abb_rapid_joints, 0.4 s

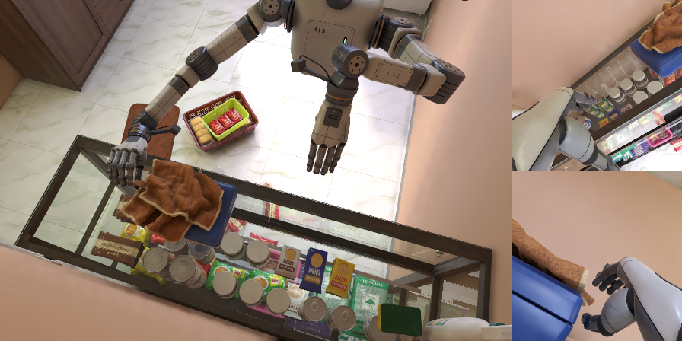R joints 56 44 -35 36 2 43 58, 676 -393 1077, 93 27 -25, 24 6 97, 46, tips 15 16 124, 21 77 125, 4 77 126, -12 78 122, -27 80 109. L joints 114 25 -76 88 78 -98 61, 489 52 1176, 0 0 -100, -100 0 0, 96, tips 15 12 123, 21 -106 124, 4 -106 125, -13 -107 122, -28 -104 102. Torso joints 553. Camera 911 46 1949, -38 -14 -91, -29 96 -3
T_ROB_R: MoveAbsJ [55.7,44.4,-34.9,35.6,1.8,43.3,57.8], vmax, fine, tool0;
T_ROB_R: g_MoveTo 46.3;
T_ROB_R: Set_thumb [15.1,16.1,124.4];
T_ROB_R: Set_index [20.9,77.4,125.3];
T_ROB_R: Set_middle [4.1,77.4,125.6];
T_ROB_R: Set_ring [-12.4,78.1,121.8];
T_ROB_R: Set_little [-27.4,80.1,108.9];
T_ROB_L: MoveAbsJ [114.1,25.2,-76.2,88.1,78.0,-97.7,60.8], vmax, fine, tool0;
T_ROB_L: g_MoveTo 96.0;
T_ROB_L: Set_thumb [15.1,12.0,123.1];
T_ROB_L: Set_index [21.1,-105.6,124.2];
T_ROB_L: Set_middle [4.0,-106.2,125.3];
T_ROB_L: Set_ring [-12.5,-106.9,121.5];
T_ROB_L: Set_little [-28.1,-104.4,102.2];
Set_torso [552.6];

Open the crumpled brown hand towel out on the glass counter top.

T_ROB_R: MoveAbsJ [53.7,45.4,-33.9,40.1,2.6,40.4,57.2], vmax, fine, tool0;
T_ROB_R: g_MoveTo 29.3;
T_ROB_R: Set_thumb [15.2,23.9,124.4];
T_ROB_R: Set_index [20.9,68.2,125.3];
T_ROB_R: Set_middle [4.1,66.4,125.6];
T_ROB_R: Set_ring [-12.4,69.0,121.8];
T_ROB_R: Set_little [-27.5,69.5,108.9];
